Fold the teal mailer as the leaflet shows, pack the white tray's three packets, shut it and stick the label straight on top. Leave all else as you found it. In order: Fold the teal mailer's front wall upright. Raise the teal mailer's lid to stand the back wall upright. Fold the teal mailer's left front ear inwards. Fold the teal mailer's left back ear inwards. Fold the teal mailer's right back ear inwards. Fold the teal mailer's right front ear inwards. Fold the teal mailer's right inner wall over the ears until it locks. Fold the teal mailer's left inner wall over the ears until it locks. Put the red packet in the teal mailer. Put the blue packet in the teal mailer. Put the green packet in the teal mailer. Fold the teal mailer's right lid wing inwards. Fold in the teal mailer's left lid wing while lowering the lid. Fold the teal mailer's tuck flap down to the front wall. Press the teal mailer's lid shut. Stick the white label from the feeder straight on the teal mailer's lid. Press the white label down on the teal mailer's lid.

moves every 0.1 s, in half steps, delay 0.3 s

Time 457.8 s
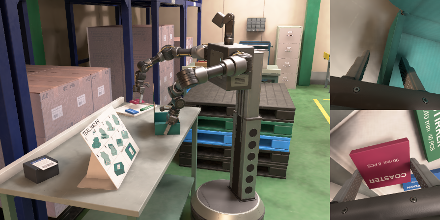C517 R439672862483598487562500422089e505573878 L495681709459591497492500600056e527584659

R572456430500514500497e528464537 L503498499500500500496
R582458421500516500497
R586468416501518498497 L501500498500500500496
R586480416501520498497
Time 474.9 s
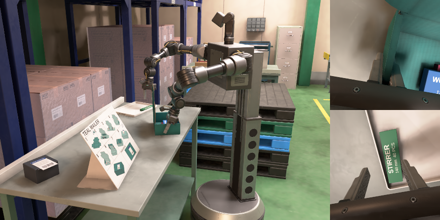C517 R462663847492599489419500558061e512565887 L495681709459591497492500600009e527583659

hold
R490518503
R482540508
R471562512
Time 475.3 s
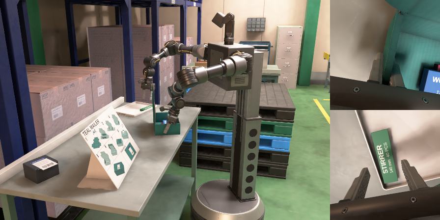C517 R461663848492599489420500560061e512565887 L495681709459591497492500600009e527583659

R468570515
R476562512
R487546505
R496530500
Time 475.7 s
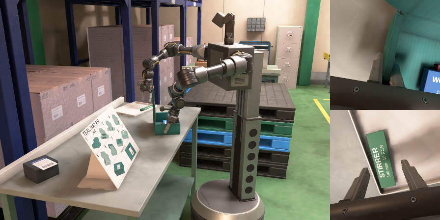C517 R458671849492599489420500559061e509571883 L495681709459591497492500600009e527583659

R499522502
R491512507
R487500510
R500478500e503478503
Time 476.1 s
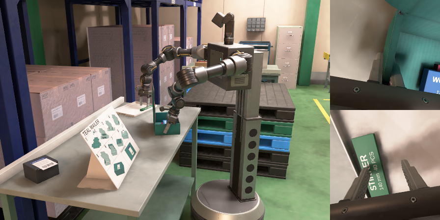C517 R455680851492599489420500560061e507576881 L495681709459591497492500600009e527583659

R519458486
R524458484
hold
R504494500
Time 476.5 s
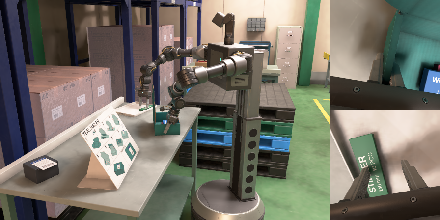C517 R455676851492599489420500559061e507573881 L495681709460591497493500600009e527583659

R498500499
hold
hold
R511504500500498500497
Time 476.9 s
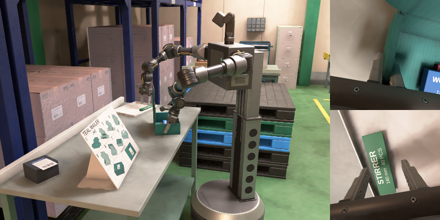C517 R457674850492599489420500560061e508571883 L495681709459591497492500600009e527583659

R517512501500498500497
R517522501
R511528500500500500496
R504530500
